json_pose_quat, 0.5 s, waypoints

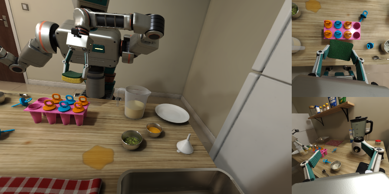R 488 -494 288, 84 54 -7, 54 -84 3, 144. L 549 33 182, 40 -8 -91, -18 -98 1, 79. Camera 1195 282 404, -89 15 -43, 9 98 15
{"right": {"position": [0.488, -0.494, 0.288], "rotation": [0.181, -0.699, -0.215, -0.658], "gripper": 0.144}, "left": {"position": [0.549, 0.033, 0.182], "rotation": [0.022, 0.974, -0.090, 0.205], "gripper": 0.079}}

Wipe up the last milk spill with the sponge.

{"left": {"position": [0.684, 0.068, 0.199], "rotation": [0.029, 0.971, -0.115, 0.208], "gripper": 0.077}}
